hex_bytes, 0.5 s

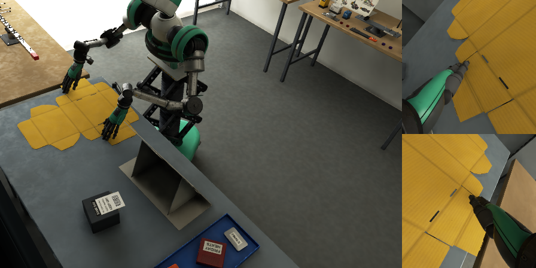R -516 1234 1572, 26 94 22, -70 34 -62, 30, tips 55 104 74, 27 143 96, 4 154 101, -17 145 97, -40 123 85. L -252 1236 1267, 25 94 22, 70 -33 63, 30, tips 56 -104 74, 27 -144 97, 4 -154 101, -18 -147 95, -39 -119 90. Base. Camera 2059, 9 70 71, 99 -12 0

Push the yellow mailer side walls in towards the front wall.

800800800800800800D7E80080080080080080080D7FD7FA800800800800800800800800800800800800D768008008008008008007FE80B8118008008008057F37F57AD800805
